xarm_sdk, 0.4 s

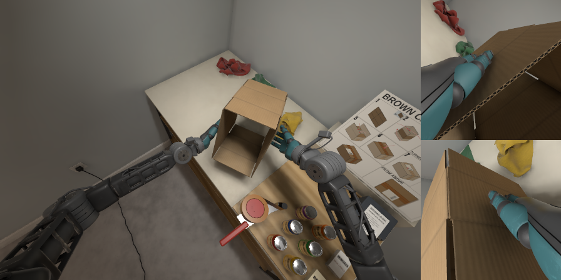R 567 -130 1066, 39 91 -13, 54 -34 -77, 30, tips 56 104 74, 27 143 97, 4 155 100, -18 144 98. L 568 -23 1011, 7 -100 -7, -98 -8 17, 31, tips 55 -104 74, 27 -145 94, 5 -155 97, -18 -147 95. Base. Head 10 62. Camera 223 11 1598, 46 8 -88, 17 -98 0
right.set_servo_cartesian([567.1, -129.8, 1065.5, -99.9, -39.0, -16.8])
right.set_gripper_position(265)
right.move_thumb(55.6, 103.9, 74.4)
right.move_index(27.0, 143.0, 97.0)
right.move_middle(3.8, 154.6, 100.2)
right.move_ring(-18.2, 144.3, 98.1)
left.set_servo_cartesian([568.3, -22.8, 1010.9, 111.5, -79.5, -17.4])
left.set_gripper_position(277)
left.move_thumb(55.4, -104.1, 74.0)
left.move_index(27.0, -145.5, 94.3)
left.move_middle(4.6, -155.3, 97.2)
left.move_ring(-17.6, -146.9, 95.1)
base.move(0.0, 0.0, 0.0)
head.move(10.0, 62.0)

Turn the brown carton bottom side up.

right.set_servo_cartesian([574.9, -127.7, 1091.2, -98.3, -28.5, -19.1])
right.set_gripper_position(131)
right.move_thumb(55.2, 104.0, 74.4)
right.move_index(27.3, 142.6, 97.4)
right.move_middle(4.8, 146.6, 109.2)
right.move_ring(-17.3, 141.1, 101.6)
left.set_servo_cartesian([566.7, -28.5, 1045.3, 109.3, -69.0, -18.8])
left.set_gripper_position(143)
left.move_thumb(55.4, -104.0, 75.0)
left.move_index(27.0, -138.0, 102.9)
left.move_middle(4.6, -152.6, 101.7)
left.move_ring(-17.6, -142.9, 99.1)
